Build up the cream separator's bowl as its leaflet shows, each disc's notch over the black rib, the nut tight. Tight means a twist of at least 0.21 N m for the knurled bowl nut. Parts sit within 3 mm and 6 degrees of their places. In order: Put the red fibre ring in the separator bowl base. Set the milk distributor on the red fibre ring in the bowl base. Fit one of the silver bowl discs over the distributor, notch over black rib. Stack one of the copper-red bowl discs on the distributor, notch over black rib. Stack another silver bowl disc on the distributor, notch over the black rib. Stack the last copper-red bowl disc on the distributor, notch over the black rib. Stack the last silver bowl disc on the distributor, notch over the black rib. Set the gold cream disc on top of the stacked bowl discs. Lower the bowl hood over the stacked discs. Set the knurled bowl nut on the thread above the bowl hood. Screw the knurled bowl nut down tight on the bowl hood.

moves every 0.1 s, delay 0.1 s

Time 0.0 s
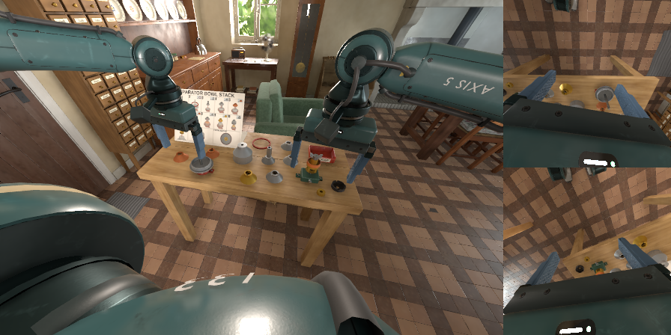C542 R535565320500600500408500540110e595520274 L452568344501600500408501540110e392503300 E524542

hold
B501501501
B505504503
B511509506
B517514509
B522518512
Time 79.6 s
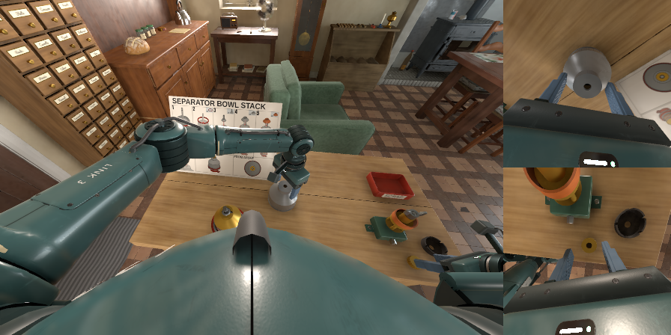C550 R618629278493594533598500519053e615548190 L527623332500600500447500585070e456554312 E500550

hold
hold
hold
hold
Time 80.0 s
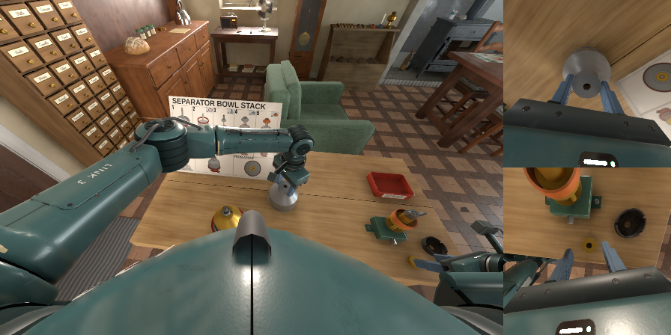C550 R618629278493594533598500519053e615548190 L527623332500600500447500585049e456554312 E500550

hold
L500492500
L498483499
L492468496
L484458491e477476508
R500499500 L472454485e465473508
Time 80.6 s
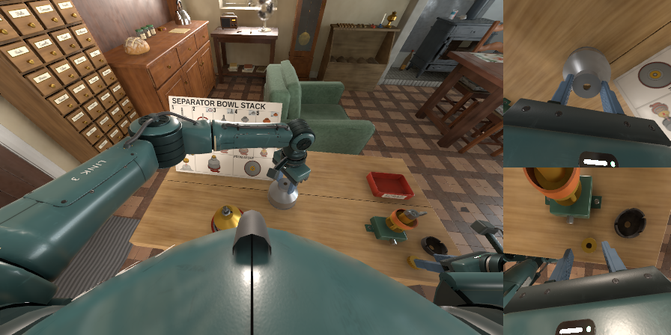C550 R618629278493594533598500519053e615548190 L525616331500600500447500585049e453551313 E500550

L462456478e456476505
L457458475e454477502
L455459474
L455461474
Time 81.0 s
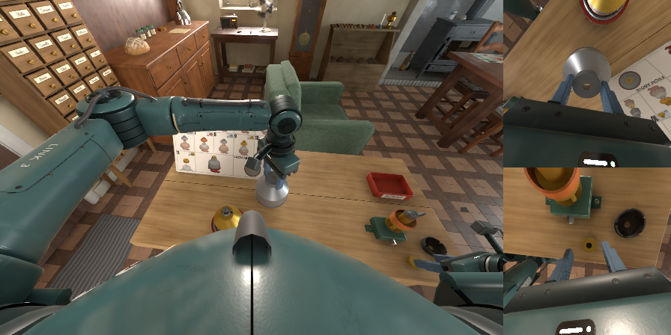C550 R618629278493594534598500519053e615548190 L511598323501600500447500585049e436541315 E500550

L458463476500501500500
L469473482
L480482488
L490491494499500501500
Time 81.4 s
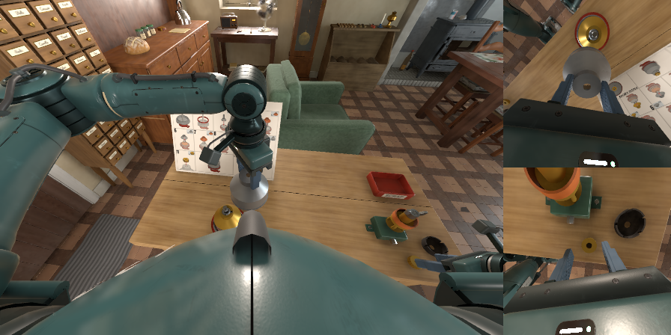C550 R618628278493594534598500519053e615548190 L495583314501600501448500585049e420533313 E500550

hold
hold
hold
hold
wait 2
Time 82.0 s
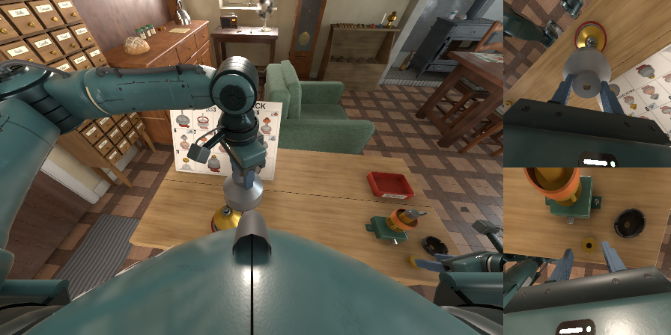C550 R618628278493594534598500519053e615548190 L492581312500600500448500585049e417532312 E500550

R500506501 L495500497
R501513502 L489500493
R501520503500500499500 L481501488
R500524503 L475503484
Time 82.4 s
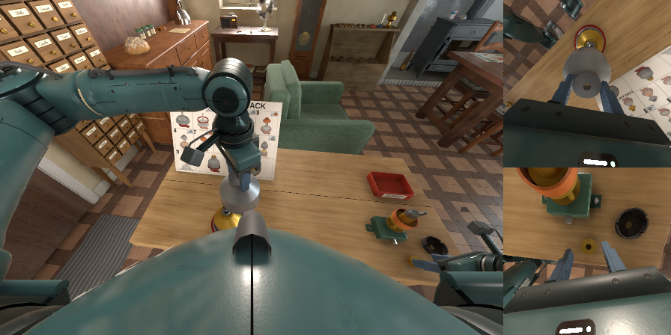C550 R618632279493594533598500519053e616548191 L489581310500600500448500585049e415532311 E500550

R500521501 L474510484
R500514500500500500470 L479518487
R500507500 L488526492499500500500
L496532497
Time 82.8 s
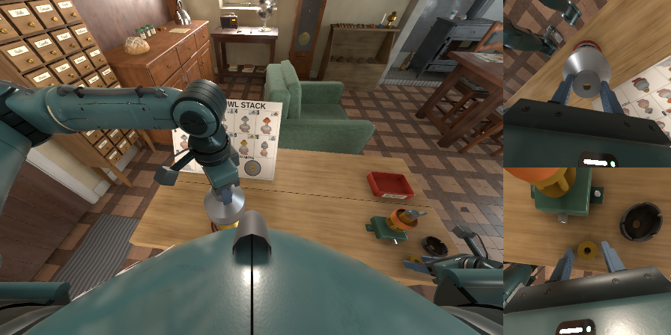C550 R618639279494594533598500519047e618550195 L480587304500600500448500585049e405535307 E500550

R500500500 L499534500e497517498
Re498502498 L500533500e500515499
L500526500e500512499
L500518500e499510499
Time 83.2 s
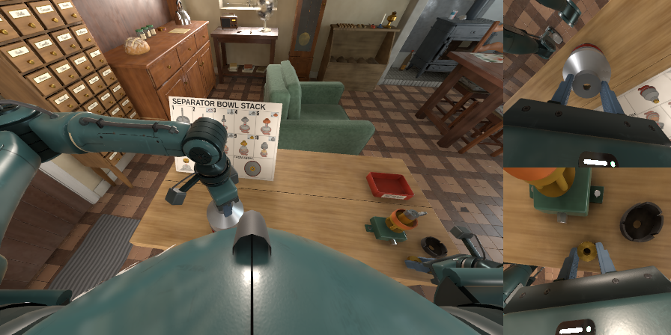C550 R618640279494594533598500519033e618551195 L479601304500600499448501585049e404543306 E500550

L501507500e500503500
hold
L500499500
hold
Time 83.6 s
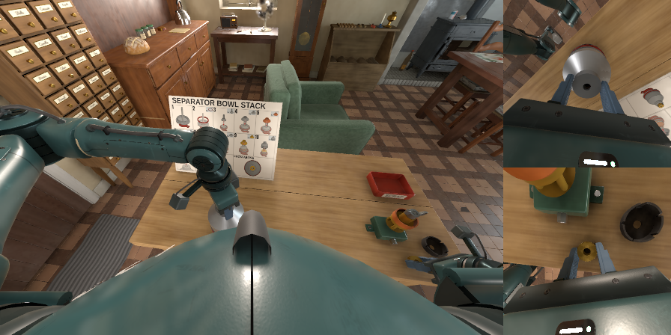C550 R618640279494594533598500519033e618551195 L479604304500600500448501585049e404545306 E500550

hold
L500500500
L500501501501500499500
L500502501
L500503500
L500506499
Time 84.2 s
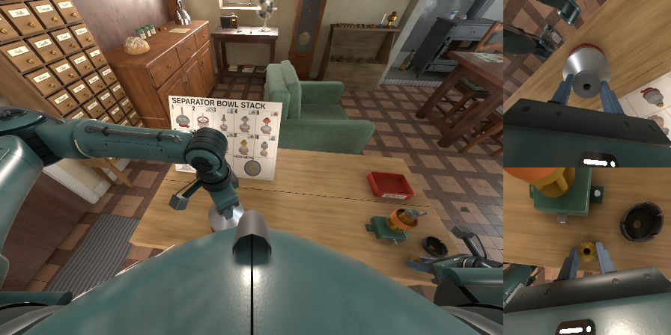C550 R618640279494594533598500519033e618551195 L479605304501600500448500585049e404545306 E500550

L500509500
L500511500
L500512500
L500510499
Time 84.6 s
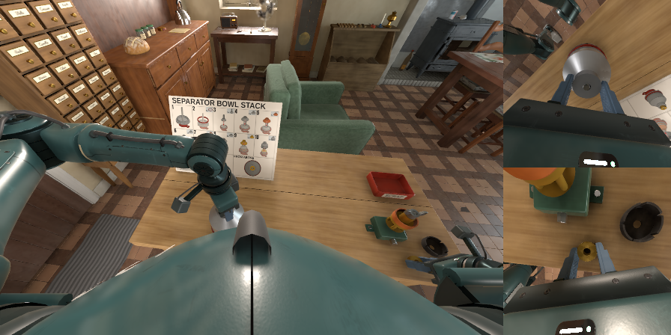C550 R618640279494594533598500519033e618551195 L479608304501600501448500585049e404547305 E500550

L500505500
L500502500
hold
hold
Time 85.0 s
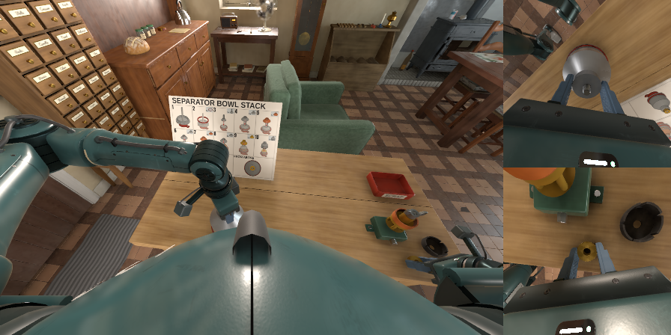C550 R618640279494594533598500519033e618551195 L479611304501600500448500585049e404549305 E500550

L499501500500500500521
hold
hold
hold
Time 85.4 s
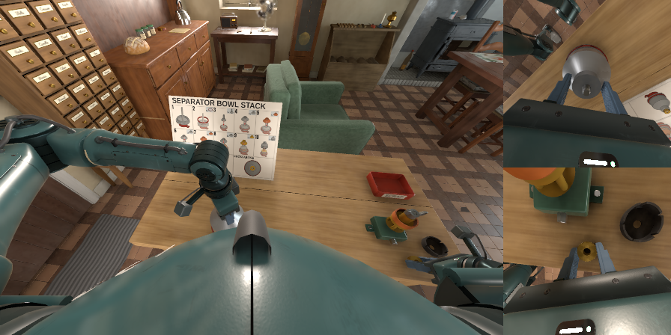C550 R618640279494594533598500519033e618551195 L479611304501600500448500585061e404549305 E500550

hold
hold
R500496500500499500500 L500496500
R500489500500498500500 L500490500
R498477500500495500500 L500479501
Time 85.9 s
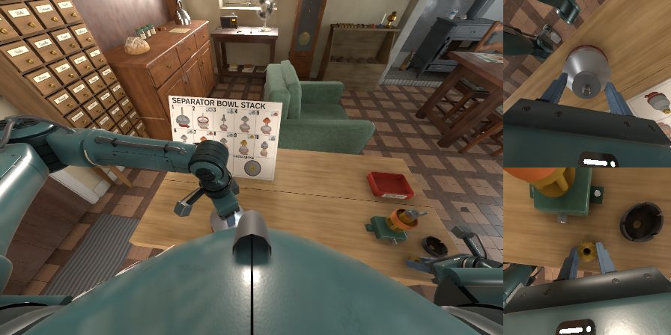C550 R618639279494594533598500519033e618551195 L479611304501600500448500585070e404549305 E500550

R495463501500490500500e496487491 L498467502
R483457503500482500500 L491464510
R467459507500473500500 L479471522
R452468511500465500500e511489514 L469486534500500501540
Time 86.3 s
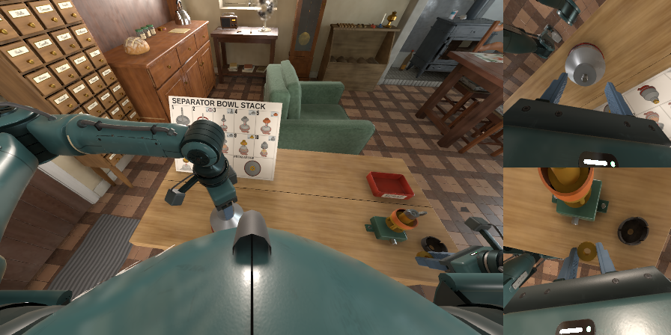C550 R615626280489594532594500534033e617546192 L478599306501600501448500585070e402543305 E500550

R441477513500460501500e517495526 L462500540
R436484513500459501500e522497537 L460510542
R436486513500458501500e525497549 L460514543499500500500
R437486513500458501500e525496562 L460514543
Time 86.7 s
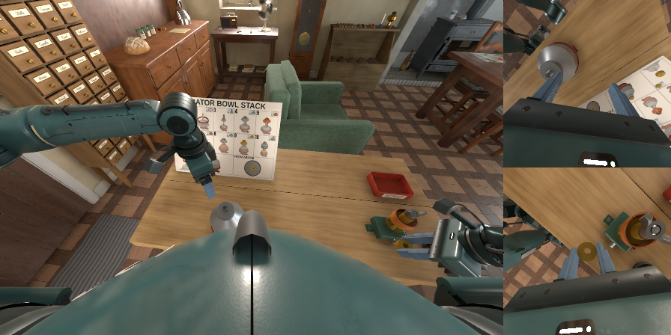C550 R592615284474594522563500578033e623542202 L463597321501600500448500585090e391540298 E500550

R437486512500458501500e521494576 L460514543
R437486512500459500500 L461513542
R438486512500459500500 L462512540
R438486512500458501500 L468510534501500501500
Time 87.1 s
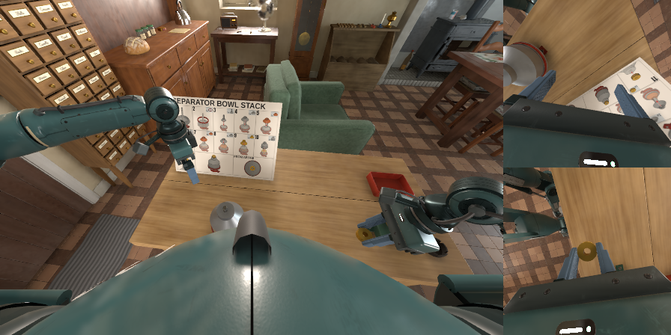C550 R566609289466594502507500600033e632539232 L447603339501600499448501585110e387542294 E500550

R439485512500458501500e476481601 L478508524
R439485513500459501500e460480598 L488504513
R440485514500458500500e446482591
R440486513500458500500e439487578 L499500501
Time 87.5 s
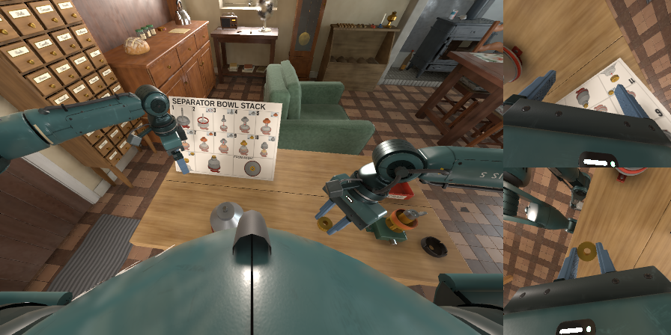C550 R540604293471594482448500586033e623532275 L436606350500600500448500585110e387543294 E500550

R440485513500459501500e433491565
R440486514500458501500e427494555
R440486514500458501500e421498545
R441485514500458501500e419499534
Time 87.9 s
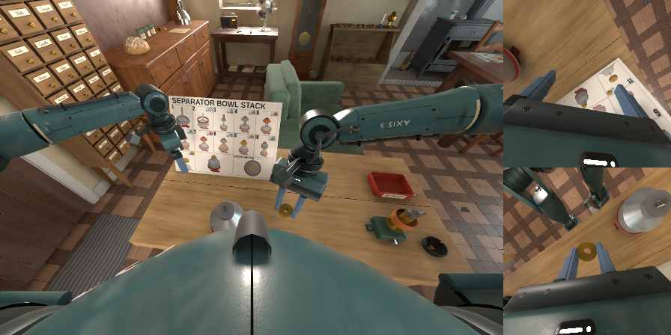C550 R515597299487594469409501541033e595527304 L436606350500600500448500585110e387543294 E500550

R441485514500458500500e418499524
R443486514500459500500e420501514
R443487515500460501500e421499505
R453489513500466501500e434498498
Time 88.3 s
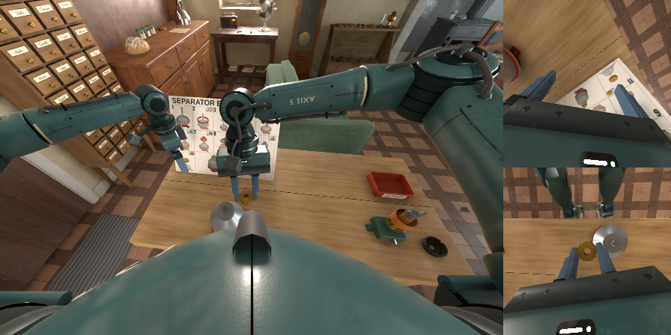C550 R491591305507594466402501481033e561527315 L436606350500600500448500585110e387543294 E500550

R467492509501476500500e453499495
R482496506501486500500
hold
R499500501
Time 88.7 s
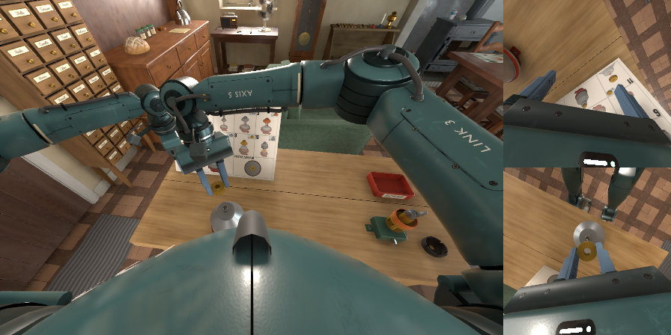C550 R476588308519594471415500447033e540527314 L436606350500600500448500585110e387543294 E500550

hold
hold
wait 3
R502502498
R504506494
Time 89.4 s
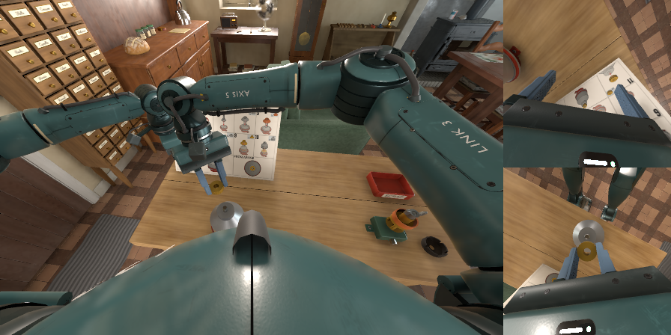C550 R476588309519594471416500446033e539527314 L436606350500600500448500585110e387543294 E500550

R507512490
R509516487500500501500
R507521490
R504524495
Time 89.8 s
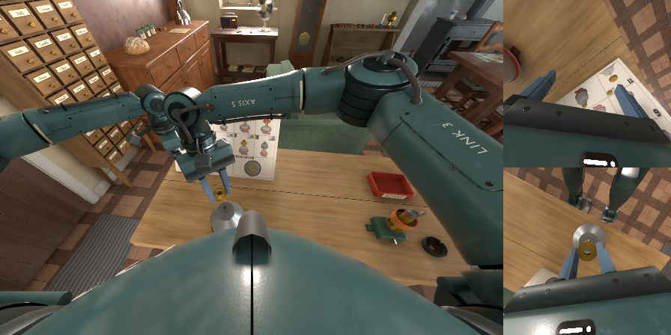C550 R478592305518594471416500446033e543529314 L436606350500600500448500585110e387543294 E500550

R501521498
R500515499
R500512500
R500510500
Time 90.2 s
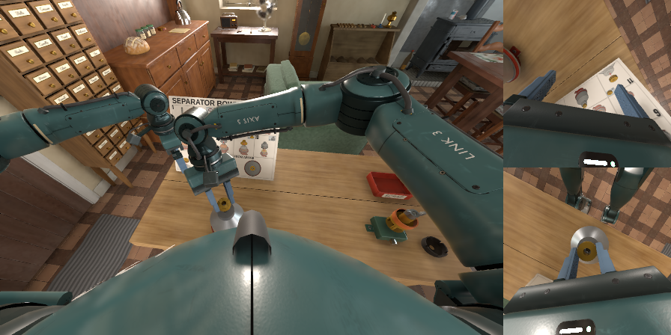C550 R479601303518594471416499446033e543534315 L436606350500600500448500585110e387543294 E500550

R500507500
R500505500
hold
hold
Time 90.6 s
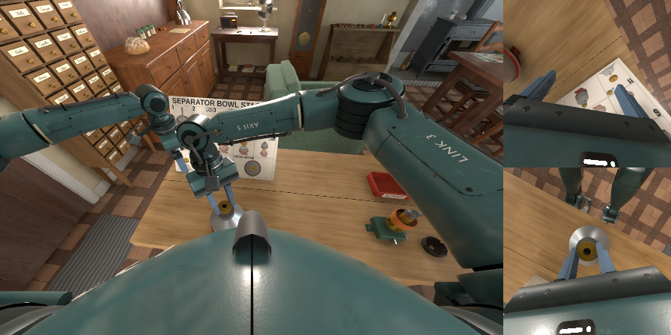C550 R479604303518594471416499446033e543536315 L436606350500600500448500585110e387543294 E500550

hold
R500501501500500500510
R500500501501500500500
R500500500502500501500
R500499499505499503500
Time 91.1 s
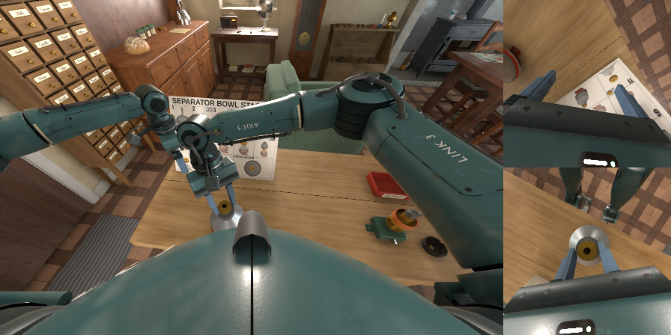C550 R479604304518594471416500446043e543536315 L436606350500600500448500585110e387543294 E500550

R500500500510500506500
R500500501513500508500
R500500501514500509500
R500499500514500509500
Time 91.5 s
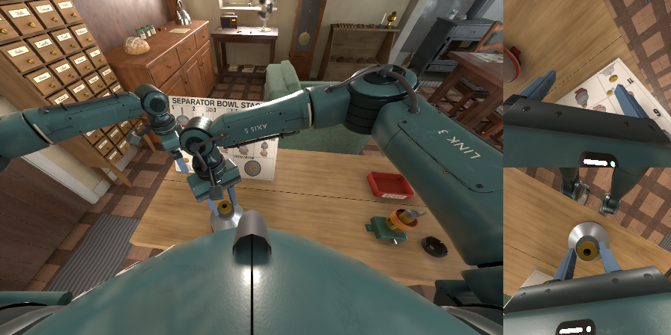C550 R479604304511598483416500446043e547533315 L436606350500600500448500585110e387543294 E500550

R500499500511500507500e509488500
R500499500507500504500
R499500500503500502500
L500501500
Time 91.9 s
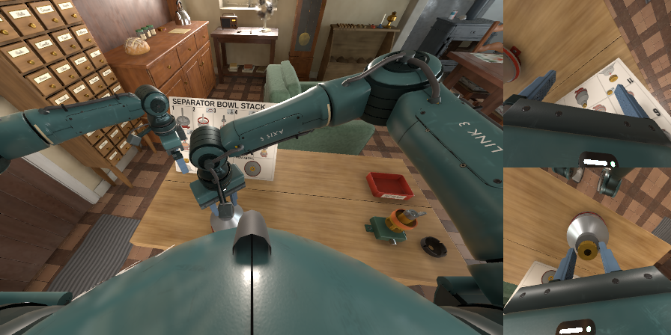C550 R479605304501600499416500446043e550529315 L436607350500600500448500585110e387543294 E500550

hold
R500500500500500500480
hold
hold
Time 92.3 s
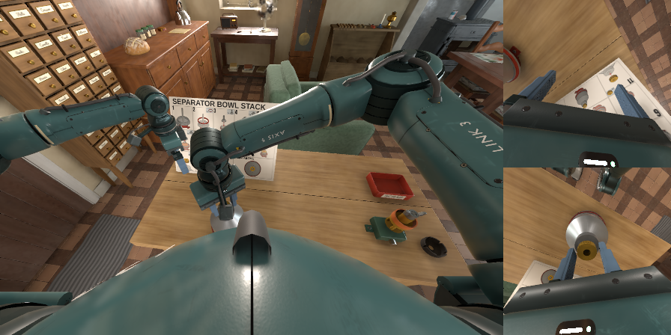C550 R479605304500600500416500446039e551529315 L436607350500600500448500585110e387544294 E500550

hold
hold
hold
R500500500500511500500
R500500501500524500500
